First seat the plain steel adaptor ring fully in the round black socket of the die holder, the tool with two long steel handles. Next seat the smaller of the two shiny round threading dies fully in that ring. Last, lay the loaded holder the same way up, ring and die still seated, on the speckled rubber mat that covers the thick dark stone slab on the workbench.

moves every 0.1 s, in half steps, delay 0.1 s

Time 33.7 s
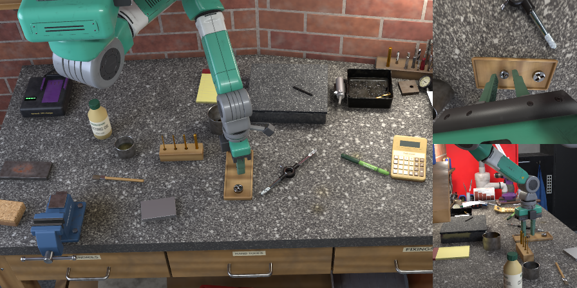C547 R485845544500600500520500402032e459731606

hold
hold
hold
R500500500500500500475
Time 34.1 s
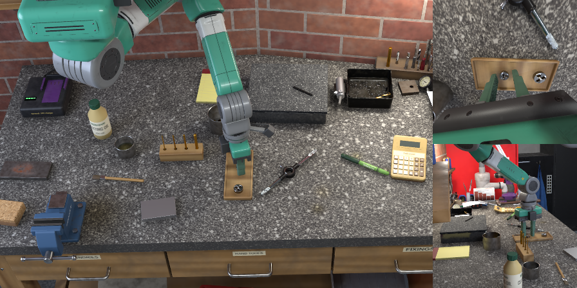C547 R485846544500600500520500402032e459732606

hold
hold
hold
R500498500
R500488500e504486499
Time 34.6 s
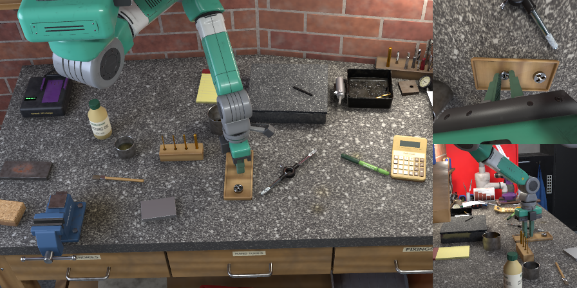C547 R485846544500600500520500402019e459732606

R504476501
R521464498
R540458495
R569462489
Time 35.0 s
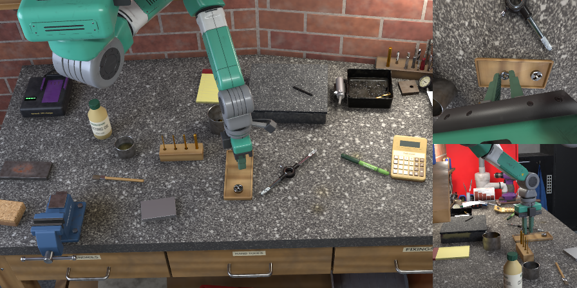C547 R488840544500600500520500402019e459728605

R590476487e541482467
R603488483
R603496483
R588498486
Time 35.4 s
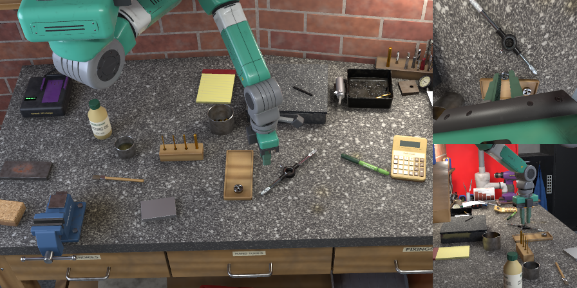C547 R505836541499600500520500402019e466725600

R571500489
R550500493e523504478
R536500495e515502485
R523500498
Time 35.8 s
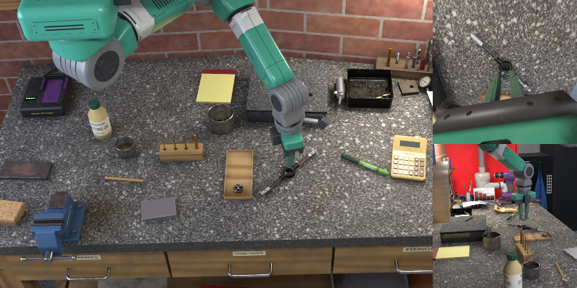C547 R519836540499600500520500402019e473728594

R513500498
hold
hold
hold
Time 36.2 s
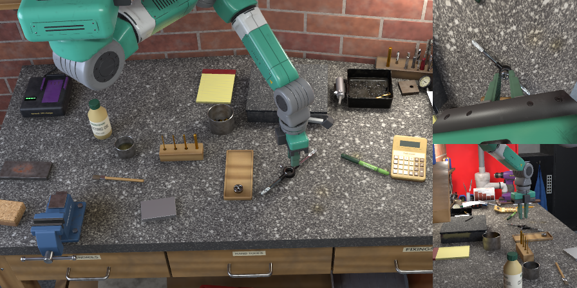C547 R521836539500600500520500402019e474728593

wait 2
R496510501502500488500
R492520500505500476500
R488524500506500469500
R488522498506500469500
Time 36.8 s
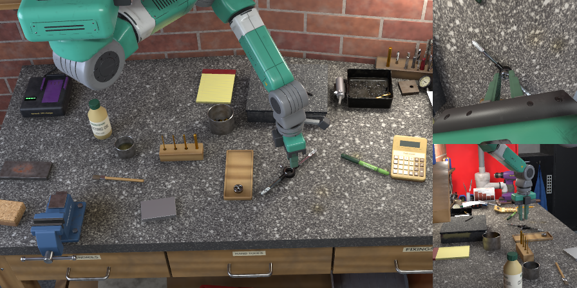C547 R520838540507600502520501402019e473728594

R491520496505500473500e492516511
R493518497503500476500
R496514499
R498512500501500494500
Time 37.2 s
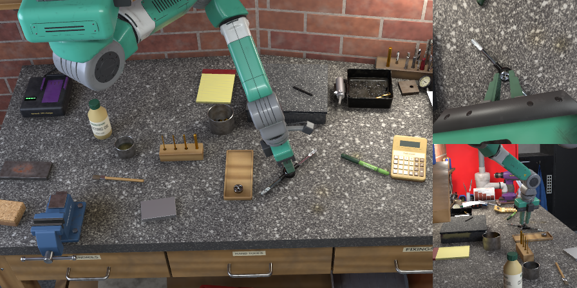C547 R519842539526596506520500402019e471732596

R502508500
R498506500
R498504502500500502500
R496502499499500504500
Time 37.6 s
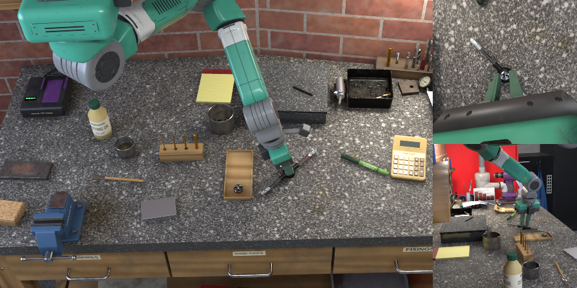C547 R518844539529596506520500402019e470734596

R496502499498500510500
R496502499497500518500
R498502500495500526500
R500502500495500527500e520482479
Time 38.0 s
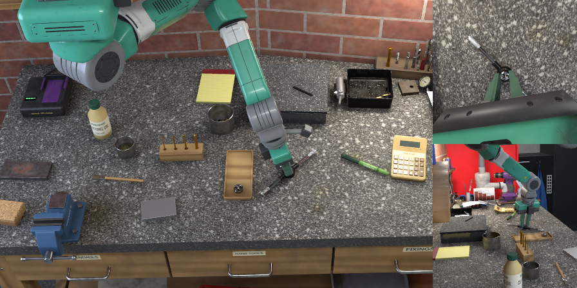C547 R517844539522597505520500402019e471733595

R502502500494500529500
R502502500495500527500
R500502500497500518500
R500500498
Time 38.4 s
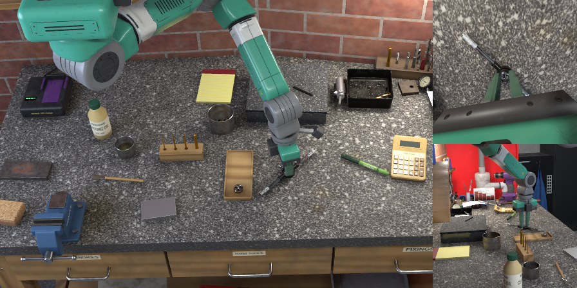C547 R517845539503600501520500402019e475731592

hold
hold
hold
R500500500500500500529
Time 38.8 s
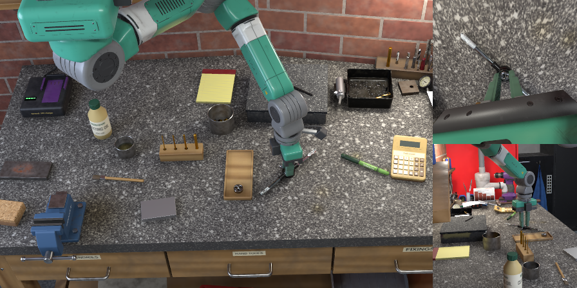C547 R518845539500600500520500402019e475732591

hold
hold
hold
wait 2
R504502501500502500500
